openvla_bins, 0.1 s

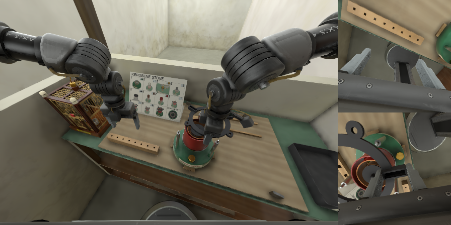R 148 91 439, 0 72 70, -33 66 -67, 48. L -190 56 495, 0 71 71, 100 6 -6, 97. Base. Head 0 45. Camera 651, 0 -70 -71

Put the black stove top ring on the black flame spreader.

121 132 129 128 126 126 88 128 128 128 128 128 128 224 128 128 128 128 128
